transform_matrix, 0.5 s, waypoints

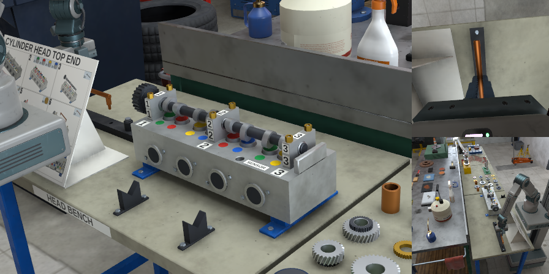R 430 217 104, 0 0 -100, 100 1 0, 11. Base. Camera -470 -1262 712, 61 67 -43, 71 -70 -9
matrix: -0.013 1.000 0.003 0.430 1.000 0.013 0.003 0.217 0.003 0.003 -1.000 0.104; gripper: 0.011
base: 0.000 0.000 0.000

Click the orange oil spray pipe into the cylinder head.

matrix: -0.012 1.000 0.000 0.436 1.000 0.012 0.001 0.139 0.001 0.000 -1.000 0.197; gripper: 0.000
